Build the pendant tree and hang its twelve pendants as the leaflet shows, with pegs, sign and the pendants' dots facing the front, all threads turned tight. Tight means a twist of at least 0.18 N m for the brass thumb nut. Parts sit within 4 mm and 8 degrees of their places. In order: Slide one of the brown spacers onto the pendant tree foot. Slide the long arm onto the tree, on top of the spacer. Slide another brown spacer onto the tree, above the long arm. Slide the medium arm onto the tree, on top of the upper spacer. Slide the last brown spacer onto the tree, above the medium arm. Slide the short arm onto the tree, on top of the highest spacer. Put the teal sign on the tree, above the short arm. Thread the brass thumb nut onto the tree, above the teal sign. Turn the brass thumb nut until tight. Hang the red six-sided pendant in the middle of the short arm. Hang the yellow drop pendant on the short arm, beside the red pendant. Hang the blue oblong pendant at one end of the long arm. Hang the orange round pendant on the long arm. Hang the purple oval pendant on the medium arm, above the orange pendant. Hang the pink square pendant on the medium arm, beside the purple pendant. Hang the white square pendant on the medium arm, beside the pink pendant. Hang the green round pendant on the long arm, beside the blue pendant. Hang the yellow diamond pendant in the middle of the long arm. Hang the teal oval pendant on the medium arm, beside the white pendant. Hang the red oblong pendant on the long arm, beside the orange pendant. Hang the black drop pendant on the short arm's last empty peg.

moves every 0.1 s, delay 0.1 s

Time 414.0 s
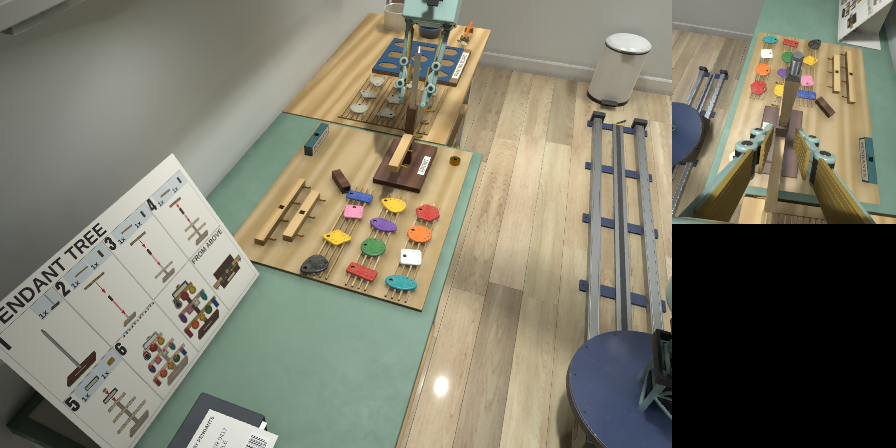C543 R547651528486589457405500532036e634504510

R459520517512494495500
R451526507513494496500
R448527500514494497500
R450525497514495498500
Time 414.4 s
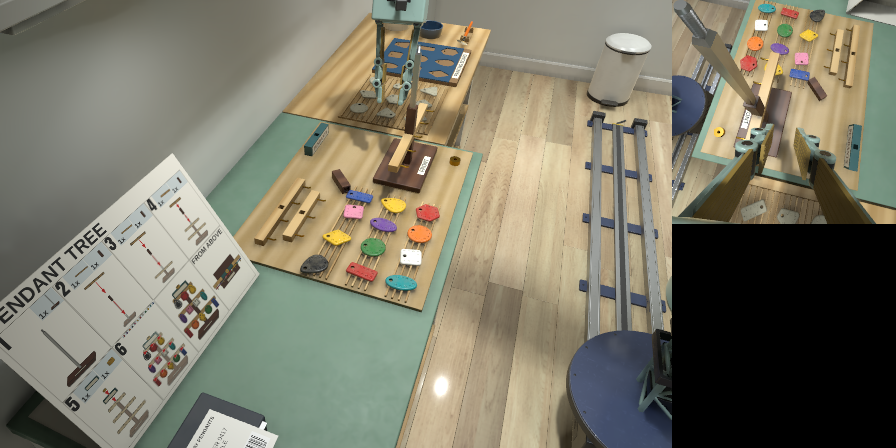C543 R530658534496595470403503523036e618518507

R453523497514496499500
R464518498512497500500
R476511499509497501500
R488506500
